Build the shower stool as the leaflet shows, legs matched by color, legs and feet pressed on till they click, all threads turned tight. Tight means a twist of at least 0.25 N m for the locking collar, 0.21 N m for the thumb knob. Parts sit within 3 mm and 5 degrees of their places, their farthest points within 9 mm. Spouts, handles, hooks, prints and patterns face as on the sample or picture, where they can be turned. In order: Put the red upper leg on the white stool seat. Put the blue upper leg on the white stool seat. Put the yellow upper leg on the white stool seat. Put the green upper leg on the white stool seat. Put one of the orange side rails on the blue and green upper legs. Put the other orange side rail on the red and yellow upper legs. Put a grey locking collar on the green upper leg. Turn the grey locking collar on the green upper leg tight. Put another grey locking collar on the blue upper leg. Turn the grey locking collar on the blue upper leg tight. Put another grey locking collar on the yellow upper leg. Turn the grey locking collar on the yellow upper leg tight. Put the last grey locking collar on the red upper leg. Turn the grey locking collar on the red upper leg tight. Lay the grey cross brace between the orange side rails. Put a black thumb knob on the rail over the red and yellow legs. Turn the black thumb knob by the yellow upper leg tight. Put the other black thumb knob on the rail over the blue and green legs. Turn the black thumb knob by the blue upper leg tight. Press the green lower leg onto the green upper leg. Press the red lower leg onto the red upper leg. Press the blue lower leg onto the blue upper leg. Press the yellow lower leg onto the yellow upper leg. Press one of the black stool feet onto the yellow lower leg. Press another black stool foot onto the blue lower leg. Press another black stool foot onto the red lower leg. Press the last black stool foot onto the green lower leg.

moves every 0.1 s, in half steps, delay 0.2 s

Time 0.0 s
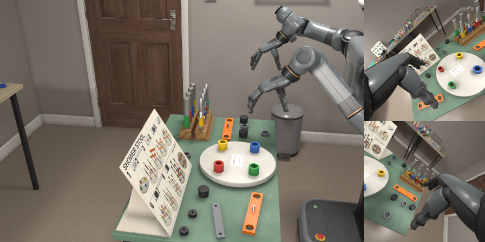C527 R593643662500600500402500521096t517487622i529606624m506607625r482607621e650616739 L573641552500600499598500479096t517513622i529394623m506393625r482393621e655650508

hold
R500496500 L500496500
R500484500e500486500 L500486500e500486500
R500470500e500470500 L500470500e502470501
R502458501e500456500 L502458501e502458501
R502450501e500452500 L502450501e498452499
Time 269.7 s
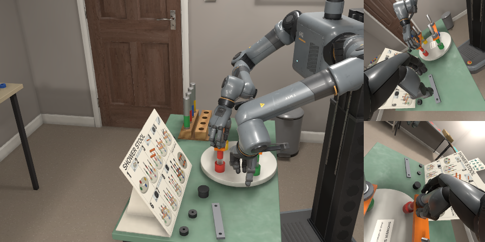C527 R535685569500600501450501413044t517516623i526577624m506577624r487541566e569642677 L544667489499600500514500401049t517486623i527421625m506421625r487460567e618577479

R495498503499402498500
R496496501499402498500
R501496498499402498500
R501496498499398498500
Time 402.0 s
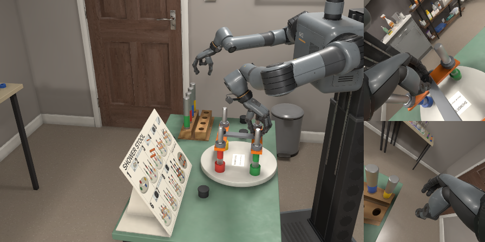C527 R524668718500600500407500538049t517514624i526579624m506580625r487541567e636623725 L571681583500600500412500547022t517471623i525433624m506433624r487459558e569601519

L498500501499604502500t503474490m500515494r500499499
L499502502499598502500t503473490i499517495
L499502502499588502500
L498502501500566500500t503472490
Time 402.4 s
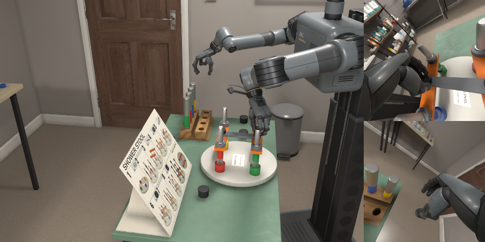C527 R524668718500600500407500538049t517514624i526579624m506580625r487541567e636623725 L571681584500600500471500596022t517472623i525433624m506433624r487458557e566599528

L498500501500534500500
Lt504473490
Li499516495
hold
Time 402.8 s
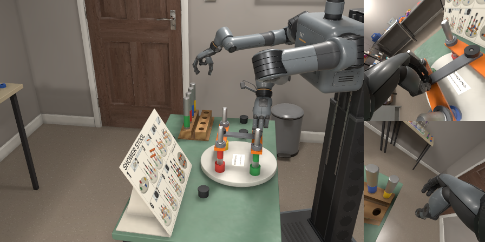C527 R524667718500600500407500538049t517514624i526579624m506580625r487541567e636623725 L571681584499600500520500598022t516472623i525433625m506433624r486458556e565595531

L500500500500500500500t502483495i499510497m500509497
L498500499500498500500t500497500i500502500m500502500e498490506
L498500501t500501500i500499500m500499500e497484510
L498498501t500501500i500498500m500498500e497480511
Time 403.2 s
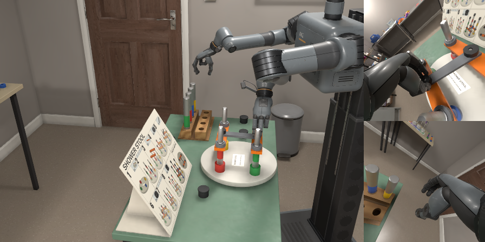C527 R524668718500600500407500538049t517514624i526579624m506580625r487541567e636623725 L571681584499600500521500598022t516472623i525433625m506433624r486458556e565595531

L498498501500488500500t500501500i500498500e496474513
L498498499500462500500t500502500i500498500m500498500e497474516
L499500498500436500500t501508500i501494500m500493500r500501503
L498500499502416501500m500492500r500502506e502514486
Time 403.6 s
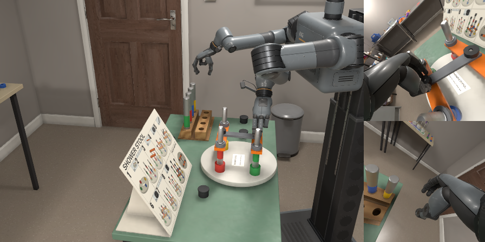C527 R524668718500600500407500538049t517514624i526579624m506580625r487541567e636622725 L571681584499600500517500598028t516475623i526431625m506431625r486458556e564590533

L499500498502408501500t501505500m500496500r500502506
L499500496500406500500r500501506
L501500496501404498500r500500505
L501500498502404499500
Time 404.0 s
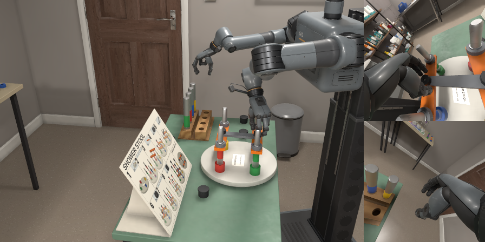C527 R524668718500600500407500538049t517514624i526579624m506580625r487541567e636622725 L570681584499600500461499592041t517482623i526425625m506423625r487460561e564591531

L501500498502404501500
L503500497500404500500
L503500497500406500500
L503500497502406501500
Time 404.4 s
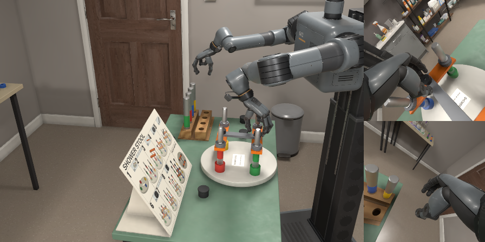C527 R524668718500600500407500538049t517514624i526579624m506580625r487541567e636622725 L570681583499600500409499542041t517482623i526425625m506424625r487460566e568596520

L503500497502406501500e544492430
L502500499502404501500
L502500499502404501500
L502500499502404501500e558482440
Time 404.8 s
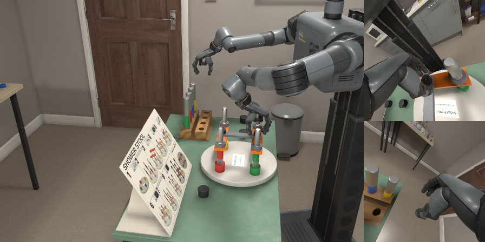C527 R524668718500600500407500538049t517514624i526579624m506580625r487541567e636623725 L571681583499600500404499472041t517482623i526425625m506424625r487460566e577596505

L504500499502410499500
L504500501502420501500
L504500501502440501500
L503498503502470501500
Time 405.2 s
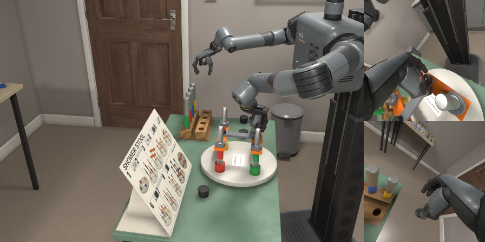C527 R524668718500600500407500538049t517514624i526579624m506580625r487541567e636623725 L571681582499600500446499416041t517482623i526425625m506424625r487460566e589593492

hold
hold
hold
L501502498500502500500t500496500i500505500m500505500
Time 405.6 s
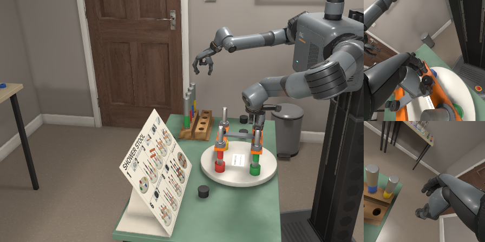C527 R524668718500600500407500538049t517514624i526579624m506580625r487541567e636623725 L572681583499600500472500404041t517482623i526425625m506424625r487460566e594591488

L501502498500506500500t500490500i499510500m500510500
L501504498500512500500t500488500i499511500m500512500
L501504498498518499500i499506500m500506500
L499504498498528499500t500498500i500504499m500503499
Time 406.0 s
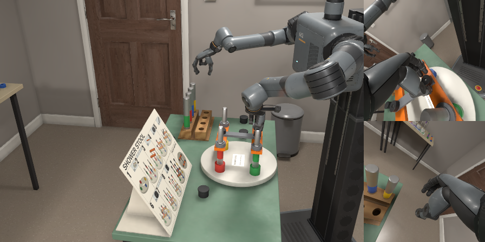C527 R524668718500600500407500538049t517514624i526579624m506580625r487541567e636623725 L572681583499600500469500405032t517478623i526430625m506429625r487460566e594592489

L499502498500544500500t502482494i499512496m500510495r500500498
L497502497500558500500t504467486i498519493m500517492r500500497
L497502497498574499500t504465485i498520493m500518492r500500497
L496500499498584499500t503467486r500500497
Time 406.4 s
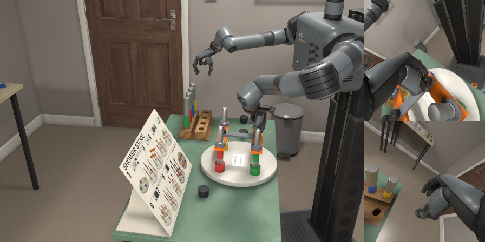C527 R524668718500600500407500538049t517514624i526579624m506580625r487541567e636623725 L572681583499600500450500414023t517473624i525433625m506433625r487460566e590593491

L498500499498586499500t503469487i498519494r500500497
L498502499499586502500t503471488i499518494m500516493r500500497
L498502499499584502500t503473490i499516495m500515494r500500497
L498502499498586501500t502476492i499515496m500513495
